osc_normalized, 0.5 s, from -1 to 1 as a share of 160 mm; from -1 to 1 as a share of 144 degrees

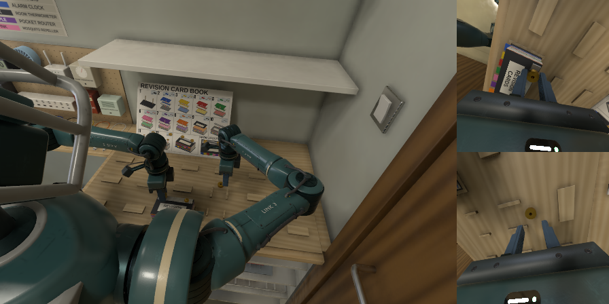R 493 -266 55, -1 0 -100, 100 -3 -1, 36. L 370 -61 82, 0 0 -100, 98 18 0, 24. Base. Camera -96 -286 700, 76 3 -65, 9 -99 6

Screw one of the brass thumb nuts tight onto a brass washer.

[0.000, 0.000, 0.000, 0.000, 0.000, 0.000, 0.34, 0.000, 0.006, 0.006, 0.001, 0.000, -0.002, 0.39, 0.000, 0.000, 0.000]
